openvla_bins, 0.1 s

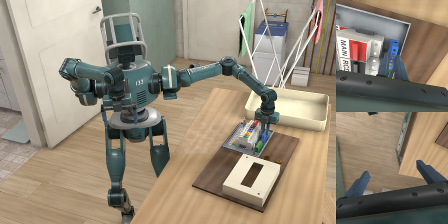R -193 41 1503, 5 84 53, 100 -8 2, 110. L 496 101 1876, 6 84 53, 85 24 -47, 13. Base. Camera 1173, -5 -84 -53

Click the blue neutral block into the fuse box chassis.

128 128 128 128 128 128 255 128 130 130 128 128 128 0 128 128 128
